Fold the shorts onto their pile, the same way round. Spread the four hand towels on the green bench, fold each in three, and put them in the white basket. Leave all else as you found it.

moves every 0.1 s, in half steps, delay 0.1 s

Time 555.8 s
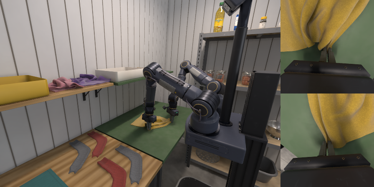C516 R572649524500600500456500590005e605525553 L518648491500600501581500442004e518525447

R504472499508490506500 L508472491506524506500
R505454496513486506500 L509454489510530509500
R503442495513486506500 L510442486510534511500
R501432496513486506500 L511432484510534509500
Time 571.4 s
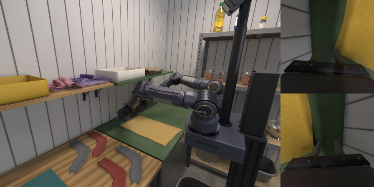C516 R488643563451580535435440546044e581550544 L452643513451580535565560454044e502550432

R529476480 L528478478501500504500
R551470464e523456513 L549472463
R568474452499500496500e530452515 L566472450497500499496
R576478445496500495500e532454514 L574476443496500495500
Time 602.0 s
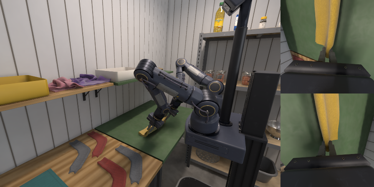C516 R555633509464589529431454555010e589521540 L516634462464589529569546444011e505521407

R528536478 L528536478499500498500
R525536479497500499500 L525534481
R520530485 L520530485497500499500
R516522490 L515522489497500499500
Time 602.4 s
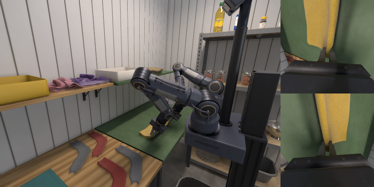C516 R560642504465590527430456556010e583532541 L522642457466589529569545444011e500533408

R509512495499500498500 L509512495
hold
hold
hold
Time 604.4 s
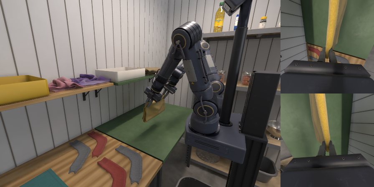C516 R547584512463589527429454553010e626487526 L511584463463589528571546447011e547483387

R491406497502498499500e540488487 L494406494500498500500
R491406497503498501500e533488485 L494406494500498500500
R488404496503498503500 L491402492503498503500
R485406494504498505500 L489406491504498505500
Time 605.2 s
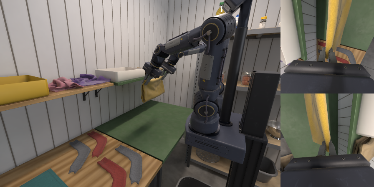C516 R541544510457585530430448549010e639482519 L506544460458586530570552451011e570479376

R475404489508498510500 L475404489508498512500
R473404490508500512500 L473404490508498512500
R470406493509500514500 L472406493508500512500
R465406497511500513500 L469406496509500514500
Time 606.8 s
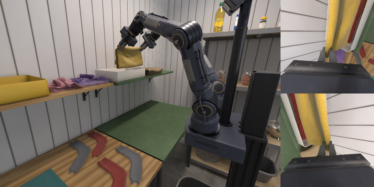C516 R497491526434560545450420534010e604490516 L462491476435561545550579465010e543484390

R427506554505500509500 L427506554505500509500e441532562
R426512555505500509500 L427512554505500509500
R427526554507500508500 L429526553505500509500
R434536548506500506500 L434536548504500507500
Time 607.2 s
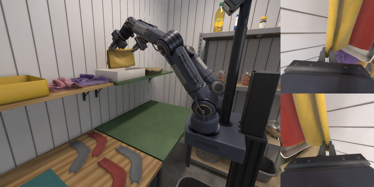C516 R478494539431555547455417532009e586500513 L444494489431555547546583469010e528493406

R453538537504500507500 L451536536504500505500
R472532522 L470530523504500505500
R491516511501500504500 L491516510
hold
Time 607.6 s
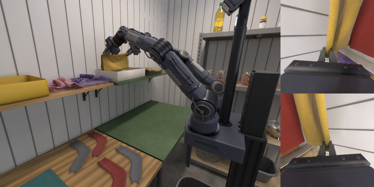C516 R469501546429552548457414529009e581505513 L434501496429552548543586471010e524497411

hold
R504498499
hold
hold
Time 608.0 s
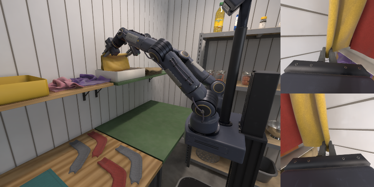C516 R469501546429551548458414529009e581505514 L434502495429551548542586471010e524497410

hold
hold
L504498501
R506500500 L504496501
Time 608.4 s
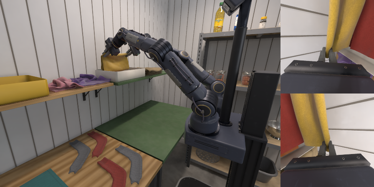C516 R468501546429551548458414529009e581505513 L434502495429552549543586471010e524497410

hold
hold
hold
L504498499
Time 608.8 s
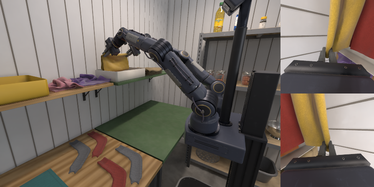C516 R469502546429551548458414529009e581505514 L434501496429552549543586471010e524497411

hold
R503502501 L503504501
R501508502 L501510502
R499518504499500498500 L499520504499498498500
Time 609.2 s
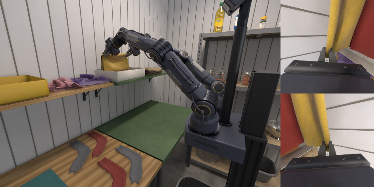C516 R469502546429551548458414529009e581505514 L434502496429552549543586471010e524497411

R499524504499500496500 L499526503
R506528500499500496500 L504528501497500497500
R515528493497500497500e515500525 L512524492497500497500
R523518486496500495500 L525518485496500495500
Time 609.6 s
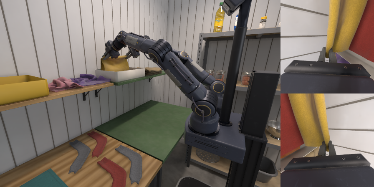C516 R468508546430553548456415530009e583506517 L434508496430554547544584470010e523497410

R530510482496500493500 L530510482496500493500
R531506479496500493500 L531506479495500491500
R532506481494500494500 L531504479496500493500
R532508481493500492500 L532506481493500492500
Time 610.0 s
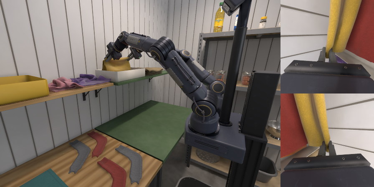C516 R473510543433558546452418532009e587503520 L439510492433558546548581468010e526494405

R532508481492500490500 L532508481492500490500
R531510479492500488500 L532510481492500488500
R531512479491500486500 L529514480492500488500
R530516482491500486500 L527516480492500488500
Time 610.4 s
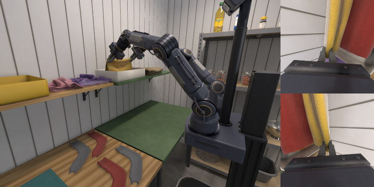C516 R479512539437565543447424537009e590501520 L445512489437565543554576464010e528493403

R528518482491500486500 L527518480491500486500
R528520482491500486500 L528520482489500485500
R528522482489500485500 L528522482489500485500
R527526485489500485500 L527524485489500485500
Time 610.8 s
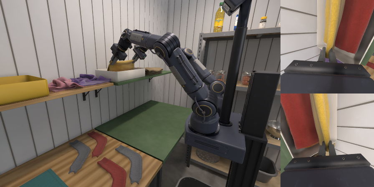C516 R484516535443572539440431541009e591500520 L449516485443573538560569459010e529492402

R525526485489500485500 L525526485489500485500
R523528486490500484500 L523528486490500484500
R521530489490500484500 L521528487490500484500
R520530489489500485500 L519528487489500485500
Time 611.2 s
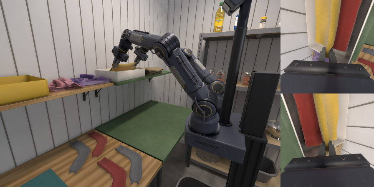C516 R488521532452581533433441546009e590501521 L454522482451581533567559455010e529492402

R518530490489500485500 L518530490489500487500
R514526491492500488500 L515526493492500488500
R513520494495500491500e487514504 L511520494494500489500e485512505
R509510497496500495500 L507510496
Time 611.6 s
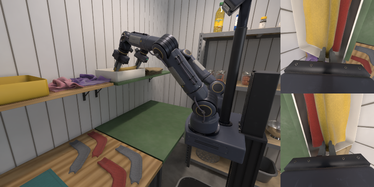C516 R491528530460588527428452549009e588503521 L457528480460588527572548451010e527494403

hold
hold
R502498499500500500504
R502498499500500500510 L502496499498500501510
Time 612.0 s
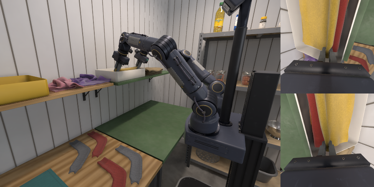C516 R492529530462589526427454550009e588504522 L457530479462589526574546450010e526494403

R502498499500500500505 L502496499498500501503
R502496499500500500505 L503494501500500500513
R502494499
R504494499500500500509 L504494501500502500517
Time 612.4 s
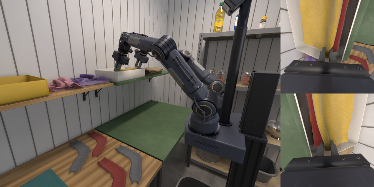C516 R492529530462589526427455550019e587504521 L457529479462589525574546450016e526495404

R504496499 L504496499
hold
L502496499
hold
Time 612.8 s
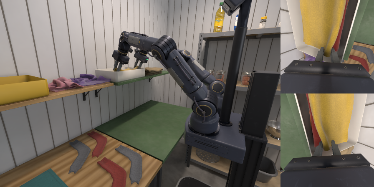C516 R492528530462589526426455550028e587504521 L457529479462589525573545449028e526495404

hold
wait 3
R506490498 L506492498501500502503
R508482497503500501505 L509484497503500501505
R511472494503500503500 L513474494503500503500
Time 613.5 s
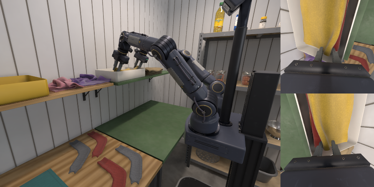C516 R492528530462589526426455550028e587504521 L457528479462589525573546449027e526494404

R515468493504500505500 L514468491503500503506
R514466491 L515464493503500503500
R514464491501500504500 L515462493503500503500
R514464491504500505500 L514464491502500506500
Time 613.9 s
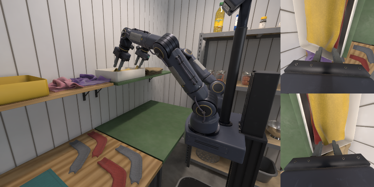C516 R494521528460588528428452549033e589500519 L460521478460587528572549451033e529492402

R515464493 L514466491502500506500
R516464492503500503500 L514462491
R514466491501500504500 L514464491503500503500
R513472494501500504500 L513472494
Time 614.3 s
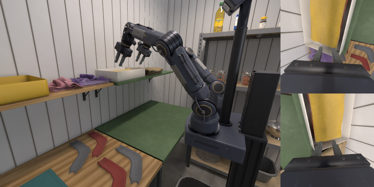C516 R496514526458586530429448548033e591498517 L462514476458586529571551451033e532490400

R511478494 L511478494
R508488497501500502500 L506488498501500502500
hold
hold
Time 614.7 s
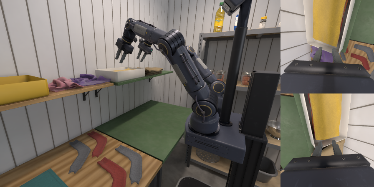C516 R498510526457585530430447548033e592497516 L463510475456585530570553452033e533489400

hold
L503494495504494499500
L499488490508486497503
L494484481513478496500
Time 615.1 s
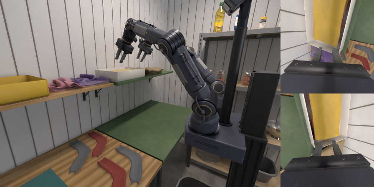C516 R497510526456585530430447548033e592497516 L463510475456585530571553453033e533489399

L489480474518474496500
L487480468518472496500
L485480467518470496500
R502498499 L484482465520470495500
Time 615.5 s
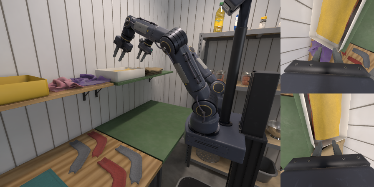C516 R498510526456585530430447548033e592497516 L460506469453582531580555475036e536488396

L482484464520470495503
L480488460518470496500
L481488462518470496500
L484492465518472496500
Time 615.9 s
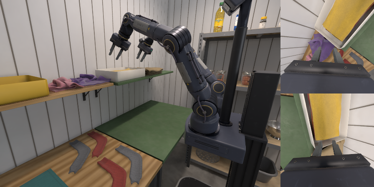C516 R497510526456585530430447548033e592497516 L456504463449580532584554498039e538487393

L486496471519472494500
L489496474519472494500
L490496476521472495500
L490496476520472495500
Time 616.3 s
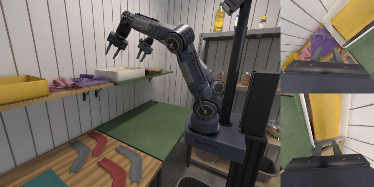C516 R497510526456585530430447548033e592497516 L452503456446578532584550522039e540486390

L487496475519472494500
L488496477519472494500
L487496475521472495503
L489498472521472495500
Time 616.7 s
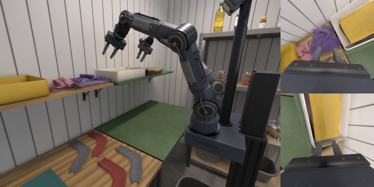C516 R497510526456585530430447548033e592497516 L449503451442576531579541546039e542485388

L488496470520472495500
L486496471519472494500
L484496472519472494500
L483498470520474495500
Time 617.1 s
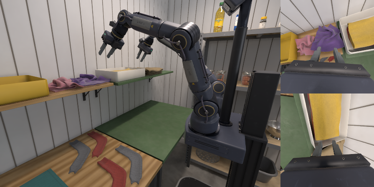C516 R497510525456585530430447548033e592497516 L446502445439573530569530567042e543485386

L485496467520472495500
L485496467521472495500
L485496469521472493500
L484498465519472494500
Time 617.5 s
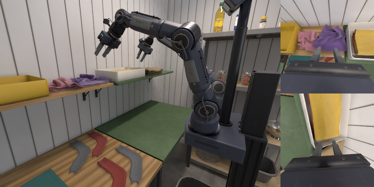C516 R497510525456585530430447548033e592497516 L442502439436572528555516582042e544485385

L485498467517472494500
L487496475516478497500
L492498482512484498500
hold
